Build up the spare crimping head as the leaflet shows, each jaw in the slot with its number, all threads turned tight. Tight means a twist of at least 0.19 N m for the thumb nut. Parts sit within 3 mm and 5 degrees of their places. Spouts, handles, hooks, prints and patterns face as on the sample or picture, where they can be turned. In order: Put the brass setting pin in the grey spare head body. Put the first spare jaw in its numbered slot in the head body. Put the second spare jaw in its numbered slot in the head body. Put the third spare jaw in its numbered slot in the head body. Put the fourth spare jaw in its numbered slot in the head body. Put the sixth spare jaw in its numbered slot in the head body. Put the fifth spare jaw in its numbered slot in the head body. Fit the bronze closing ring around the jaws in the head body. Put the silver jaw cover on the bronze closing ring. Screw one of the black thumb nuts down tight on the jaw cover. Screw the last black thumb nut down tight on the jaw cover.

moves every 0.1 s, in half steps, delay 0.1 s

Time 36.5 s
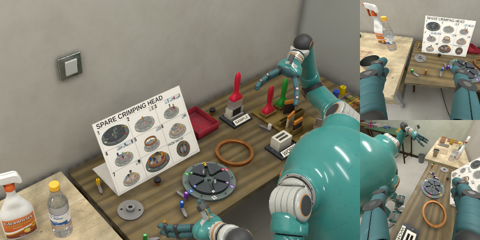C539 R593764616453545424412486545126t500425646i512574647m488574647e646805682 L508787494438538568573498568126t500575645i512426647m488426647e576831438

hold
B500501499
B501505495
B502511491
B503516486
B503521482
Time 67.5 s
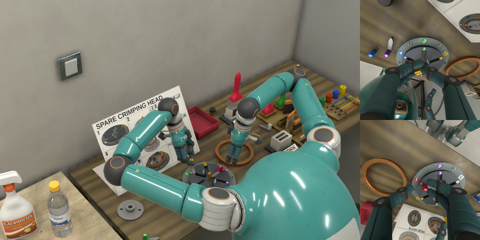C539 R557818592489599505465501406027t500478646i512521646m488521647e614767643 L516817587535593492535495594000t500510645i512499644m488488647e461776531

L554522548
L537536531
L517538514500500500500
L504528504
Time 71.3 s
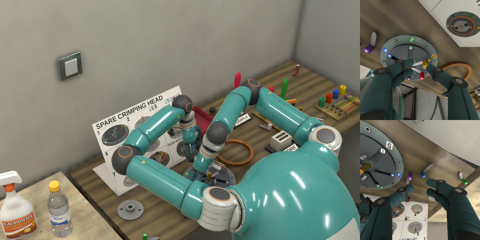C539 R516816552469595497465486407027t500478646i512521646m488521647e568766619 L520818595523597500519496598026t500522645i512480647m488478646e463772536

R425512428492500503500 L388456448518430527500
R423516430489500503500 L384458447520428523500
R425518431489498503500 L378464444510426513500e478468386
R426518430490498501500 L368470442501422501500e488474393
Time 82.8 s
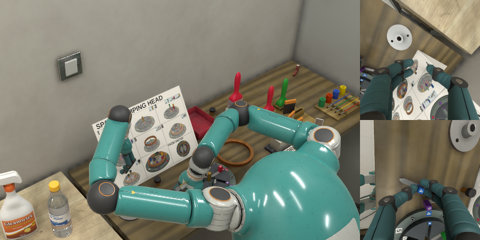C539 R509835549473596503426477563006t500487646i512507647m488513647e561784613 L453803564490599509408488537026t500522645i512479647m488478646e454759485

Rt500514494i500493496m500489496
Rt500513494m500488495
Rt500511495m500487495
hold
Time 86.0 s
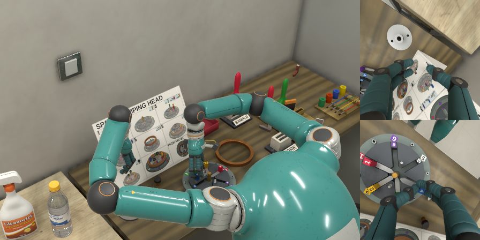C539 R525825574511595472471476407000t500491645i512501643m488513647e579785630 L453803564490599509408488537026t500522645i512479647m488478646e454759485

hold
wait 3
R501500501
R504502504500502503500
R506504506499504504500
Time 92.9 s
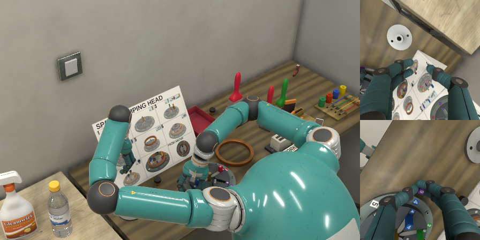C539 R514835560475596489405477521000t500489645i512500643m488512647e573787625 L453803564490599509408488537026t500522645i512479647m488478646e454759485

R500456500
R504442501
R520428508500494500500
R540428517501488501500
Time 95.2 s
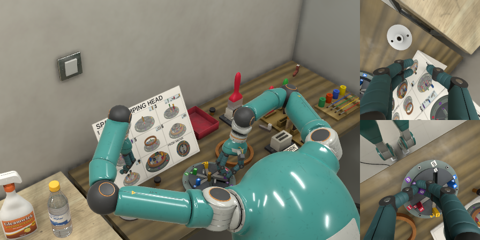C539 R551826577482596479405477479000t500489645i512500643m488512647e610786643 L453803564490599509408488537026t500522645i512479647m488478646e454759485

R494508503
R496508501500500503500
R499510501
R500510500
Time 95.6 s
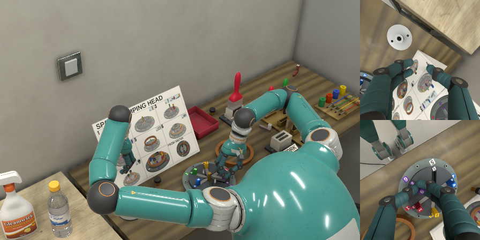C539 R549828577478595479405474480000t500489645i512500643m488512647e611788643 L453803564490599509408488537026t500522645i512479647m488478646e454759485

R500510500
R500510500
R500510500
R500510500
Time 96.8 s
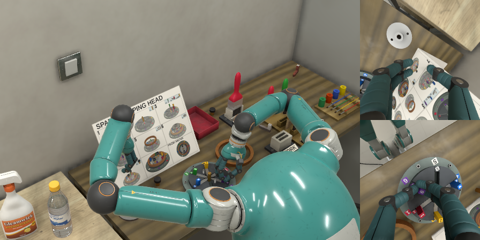C539 R549832577478595479405474481000t500489645i512500643m488512647e612791643 L455803565489599512410485540028t500523645i512478647m488478646e454759486

Rt500497500i500504500m500503500 L544494530513518510500
R500496500t500496500i500505500m500504499 L545498531511518511500
R500484500t500489500i500515502m500509499 L537504525510516510500
R501472501t500492501i500516503m500507500 L528508520509514508500
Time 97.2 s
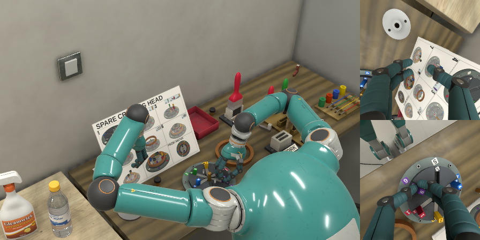C539 R549832577478595479405474481007t500486645i512504643m488516647e612790643 L464801572483596521417475550029t500524645i512477647m488477646e454759489

R509458511500504500500i500513503m500504500 L518510513506508506500
R514450523500512497500i500507502 L514510508503504503500
R520458528501528493500i500504501 L509506506
R524472535501546490500
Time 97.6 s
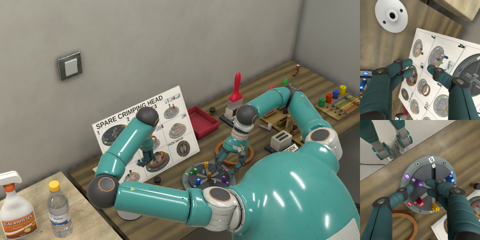C539 R551823580478595480405474485026t500478646i512519646m488522647e614785644 L469803575480594526422469554029t500524645i512477647m488477646e454760491

R531474545503558492500
R537472554503562492500
R541470558503564492500
R543470559503564494500
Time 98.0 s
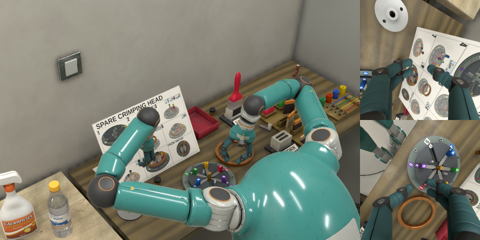C539 R557817590478597491405481524027t500478646i512521647m488522647e623777645 L469804576480594526422469554029t500524645i512477647m488477646e454760492

R541474558503564497500
R541476561504566499500
R540480559504564501500
R541484558504564501500e568470483
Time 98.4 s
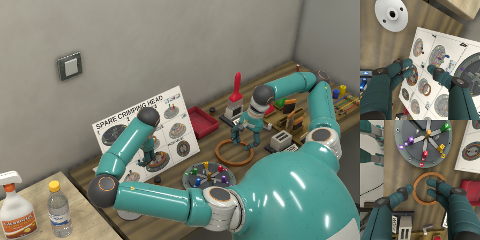C539 R566811603480598504427482566027t500478646i512521647m488522647e638769644 L469804576480594526422469554029t500524645i512477647m488477646e454760492

R543490559504564504500
R541494561501564504500
R540500559494564500500
R538504561490564496500
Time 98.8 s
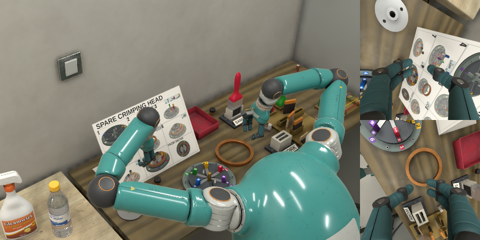C539 R575809617482597515467479592027t500478646i512521647m488522647e652764639 L469803576480594526422469554029t500524645i512477647m488477646e454760492

R538510561487562493500
R538514561487564493500
R538520561489562492500
R538524561490562490500
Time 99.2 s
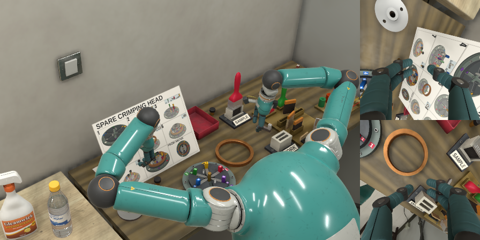C539 R584810630493599513514488598027t500478646i512521647m488522647e661764636 L469804576480594526422469554029t500524645i512477647m488477646e454760492

R538526561493564490500
R537530559494562489500
R537530559497562486500
R537530556500562486500
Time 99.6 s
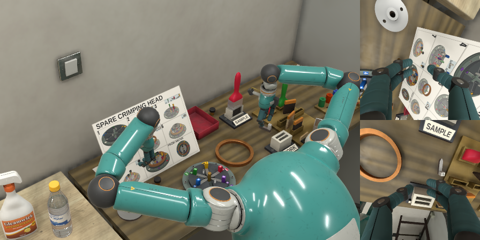C539 R593816643506600506557492582027t500478646i512521647m488522647e663765635 L469804576480594526422469554029t500524645i512477647m488477646e454760492

R531526551501558487500e493504504
R526524540501550487500
R520526531503536492500
R516530527503522494500
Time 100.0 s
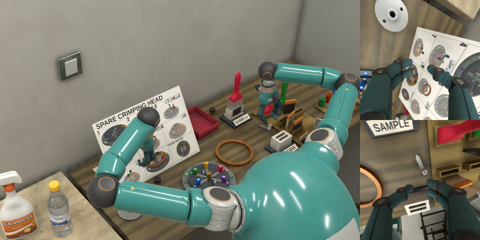C539 R600822654518598501585484550027t500478646i512521647m488522647e662767636 L469804576480594526422469554029t500524645i512477647m488477646e454760492

R511530517501510496500
R504528507
R500516503501500501500
hold
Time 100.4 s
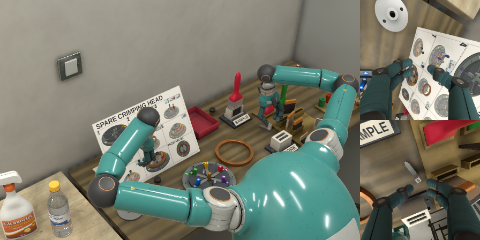C539 R602828658521598499590481540027t500478646i512521647m488522647e661769636 L469804576480594526422469554029t500524645i512477647m488477646e454760492

hold
hold
hold
R500512497t500506500i500495500m500494500
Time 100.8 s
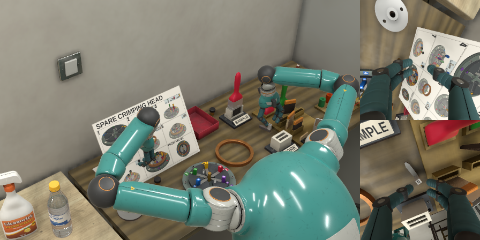C539 R602829658520598500590482540027t500478646i512521647m488522647e662769636 L469804576480594526422469554029t500524645i512477647m488477646e454760492

R500522497
R499526499t500506500i500494500m500494500
R500522500t500506500i500494500m500494500
R500516500t500506500i500494500m500494500
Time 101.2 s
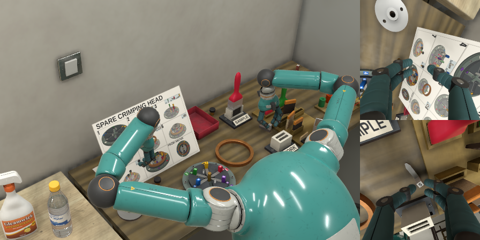C539 R602833658520598500590482540015t500484646i512516647m488516647e661770637 L469804576480594526422469554029t500524645i512477647m488477646e454760492

R500508500t500506500i500494500m500494500
R500504500t500506500i500494500m500494500
Rt500500499i500499500m500494500
Rt500502499i500497498m500499499
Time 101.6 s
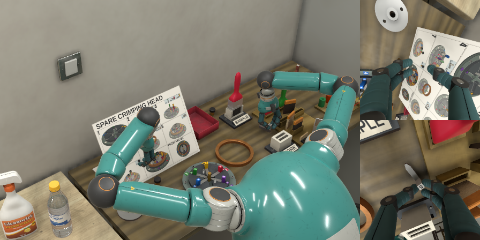C539 R602835658520598500590482540004t500490646i512512648m488509647e661771637 L469804576480594526422469554029t500524645i512477647m488477646e454760492

Rt500507497i500493497m500497498
Rt500512496i500489496m500494497
Rt500514494i500487495m500492496
Rt500512494
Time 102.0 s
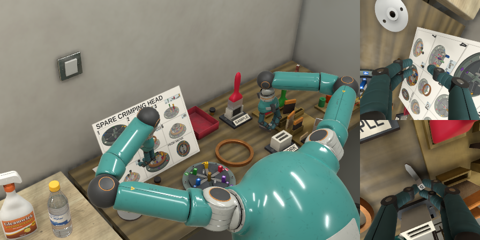C539 R602835658520598500590482540000t500492645i512512648m488504645e661771637 L469804576480594526422469554029t500524645i512477647m488477646e454760492

Ri500485494
Rt500511495m500497499
hold
R500498500
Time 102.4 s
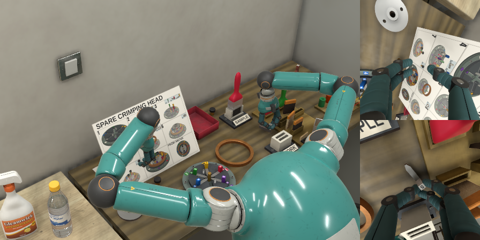C539 R602835658520598500590482540000t500492645i512512648m488502644e662771637 L469804576480594526422469554029t500524645i512477647m488477646e454760492

R499486499
R497470497
R491460489499492501500
R486458480497482503500
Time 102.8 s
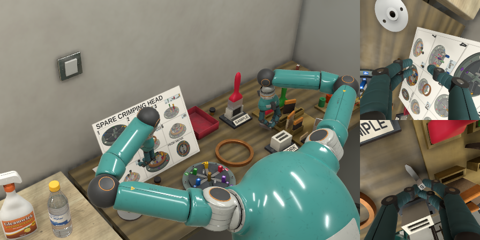C539 R602831657520598500589482541000t500492645i512512648m488501644e662770636 L469804576480594526422469554029t500524645i512477647m488477646e454760492

R484468479496468504500
R486480480494454506500
R483484475494442506500
R477482466493436507500
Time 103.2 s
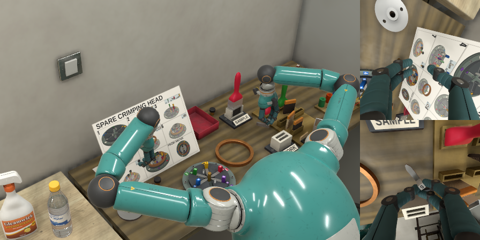C539 R598825653516599502575486565000t500492645i512512648m488501644e662768636 L469804576480594526422469554029t500524645i512477647m488477646e454760492

R473480462494436509500
R472478463496436507500e497490500
R473478465497436506500e493488501
R473480462499434504500
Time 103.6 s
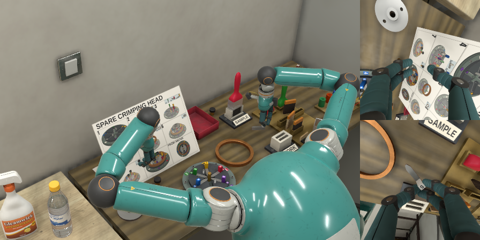C539 R592820645509599505536492593000t500492645i512512648m488501644e662767636 L469803576480594526422469554029t500524645i512477647m488477646e454760492

R473480462500434506500
R473480462500436506500
R473480462501436504500
R474480463503436503500
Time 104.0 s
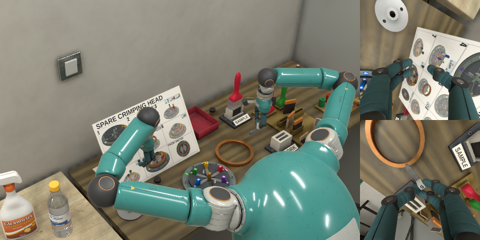C539 R587816636502600508488492599000t500492645i512512648m488501644e660766637 L469804576480594526422469554029t500524645i512477647m488477646e454759492

R473480462504434504500
R473482462504436504500t500510495i500484493
R474486463506436503500
R474486463507436501500e475500509
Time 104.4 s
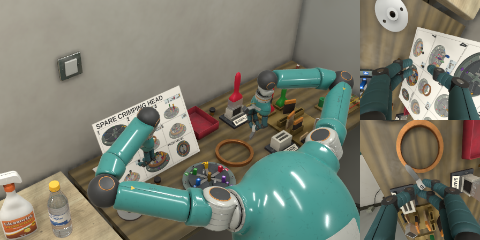C539 R581812629496599511447489584000t500492645i512512648m488501644e656766638 L469804576480594526422469554029t500524645i512477647m488477646e454759492

R472486463510436501500e472494509
R473490462510436501500
R473490462511436500500
R474492463513438499500
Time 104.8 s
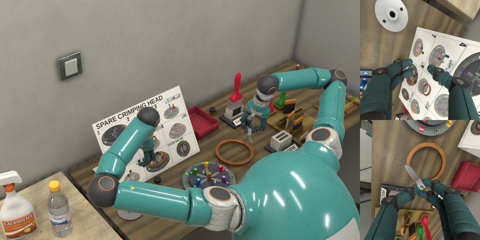C539 R575810620488598514411483543000t500492645i512512647m488501644e650766640 L469803576480594526422469554029t500524645i512477647m488477646e454759492

R473494465511438497500
R472496463510438496500
R472496463508438491500
R472496463506436486500
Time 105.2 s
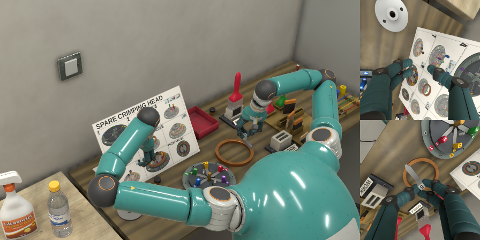C539 R569808612483597515401484496000t500492645i512512647m488501644e641767643 L469804576480594526422469554029t500524645i512477647m488477646e454759492

R472498463503438483500
R472500463501438484500
R472504463499436484500e443492500
R473504465499436484500e448482496
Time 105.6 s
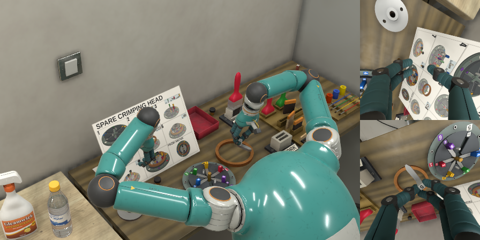C539 R563808604488599510414495450000t500492645i512512647m488501644e626769644 L469804576480594526422469554029t500524645i512477647m488477646e454759492

R472504463500436486500e442492496
R470506462499436487500e445492493 Le503492500
R472510463496436487500e450492493
R473508465496436490500e452498492
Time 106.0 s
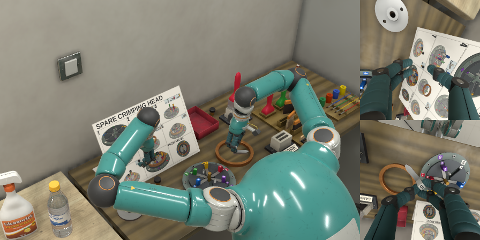C539 R558810596495600506442502419000t500492645i512512647m488501644e614767643 L469804576480595526422469554029t500524645i512477647m488477646e454759492

R473512465494436492500e445512487
R470510465493438490500e452500489
R470512465491436492500e455494486
R472512463491436494500e452504483
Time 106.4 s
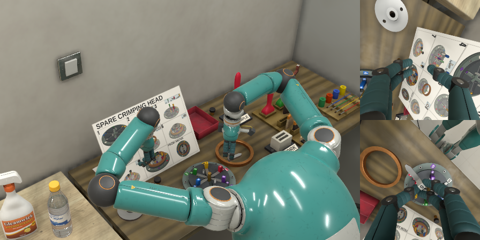C539 R551812588502600500492500400000t500492645i512512647m488501644e603766641 L469803576480594526422469554029t500524645i512477647m488477646e454758492

R473512465491436494500
R473514465489436494500
R472514463487436496500
R472512463489436497500e458506480
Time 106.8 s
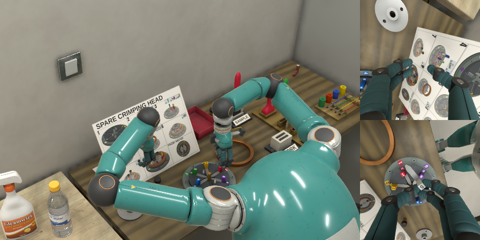C539 R545815579508600494540491409000t500492645i512512647m488501644e592770637 L469804576480594526422469554029t500524645i512477647m488477646e454758492

R473512465489436497500e460496480
R474510466486438497500e462506479
R480510475484442499500e473516485
R487508484487450501500e479520487
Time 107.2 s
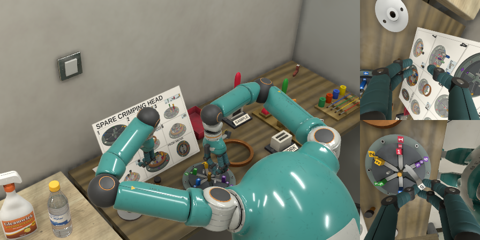C539 R540817572514598489576482438000t500492645i512512647m488501644e583772632 L469803576480594526422468554029t500524645i512477647m488477646e454759492

R493506493493470501500e489516494
R499500499
hold
hold
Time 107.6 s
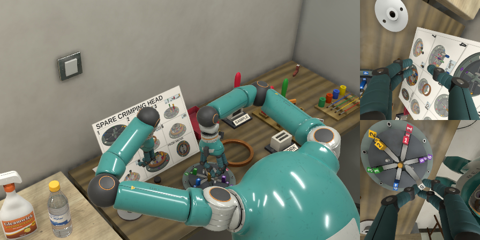C539 R538818570516598487587480454000t500492645i512512647m488501644e580774631 L469803576480594526422469554029t500524645i512477647m488477646e454759492

R491520489499494499500t500509496i500483493
R483538480496488499500
R487538484
R497528494
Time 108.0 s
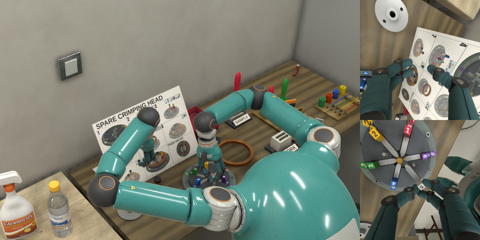C539 R536823568517598486589478459000t500492645i512512647m488501644e578777629 L469804576480594526422469554029t500524645i512477647m488477646e454759492

R500516500
R500506500
R500500500
hold
